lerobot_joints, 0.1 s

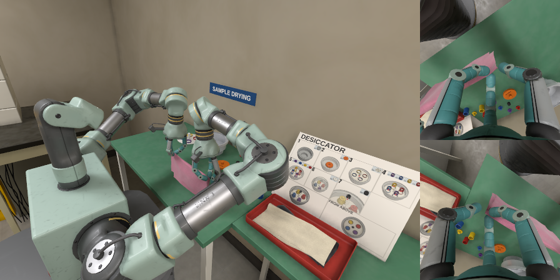R joints 117 21 -86 106 -110 131 130, 396 -77 180, 0 -14 -99, 0 99 -14, 13, tips 0 -26 146, 8 2 142, -8 2 142. L joints 116 31 -85 111 -114 136 122, 396 146 181, -1 14 -99, -1 99 14, 12, tips 0 26 147, 11 -3 143, -5 -1 141. Torso joints 246. Base. Camera 6 -525 616, 59 68 -44, 76 -65 3
{"right_j1.pos": 116.9, "right_j2.pos": 20.7, "right_j3.pos": -85.5, "right_j4.pos": 105.8, "right_j5.pos": -110.0, "right_j6.pos": 130.9, "right_j7.pos": 129.8, "right_grip.pos": 9, "right_thumb_x.pos": 0.0, "right_thumb_y.pos": -26.3, "right_thumb_z.pos": 146.4, "right_index_x.pos": 7.9, "right_index_y.pos": 2.2, "right_index_z.pos": 141.9, "right_middle_x.pos": -8.0, "right_middle_y.pos": 2.2, "right_middle_z.pos": 141.9, "left_j1.pos": 116.3, "left_j2.pos": 31.1, "left_j3.pos": -84.5, "left_j4.pos": 110.7, "left_j5.pos": -114.1, "left_j6.pos": 136.4, "left_j7.pos": 121.9, "left_grip.pos": 9, "left_thumb_x.pos": 0.0, "left_thumb_y.pos": 26.3, "left_thumb_z.pos": 146.8, "left_index_x.pos": 10.8, "left_index_y.pos": -3.0, "left_index_z.pos": 142.8, "left_middle_x.pos": -4.8, "left_middle_y.pos": -0.9, "left_middle_z.pos": 141.4, "t1.pos": 245.6, "forward.pos": 0.0, "left.pos": 0.0, "turn_left.pos": 0.0}

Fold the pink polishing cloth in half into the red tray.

{"right_j1.pos": 116.9, "right_j2.pos": 20.7, "right_j3.pos": -85.6, "right_j4.pos": 105.8, "right_j5.pos": -110.0, "right_j6.pos": 130.9, "right_j7.pos": 129.8, "right_grip.pos": 0, "right_thumb_x.pos": 0.0, "right_thumb_y.pos": -26.1, "right_thumb_z.pos": 146.4, "right_index_x.pos": 1.0, "right_index_y.pos": 0.9, "right_index_z.pos": 138.3, "right_middle_x.pos": -1.1, "right_middle_y.pos": 1.0, "right_middle_z.pos": 138.3, "left_j1.pos": 116.3, "left_j2.pos": 31.2, "left_j3.pos": -84.5, "left_j4.pos": 110.7, "left_j5.pos": -114.1, "left_j6.pos": 136.4, "left_j7.pos": 121.9, "left_grip.pos": 0, "left_thumb_x.pos": 0.0, "left_thumb_y.pos": 25.9, "left_thumb_z.pos": 146.4, "left_index_x.pos": 4.5, "left_index_y.pos": -2.3, "left_index_z.pos": 140.1, "left_middle_x.pos": 1.1, "left_middle_y.pos": 0.7, "left_middle_z.pos": 138.1, "t1.pos": 245.6, "forward.pos": 0.0, "left.pos": -6.8, "turn_left.pos": 0.0}
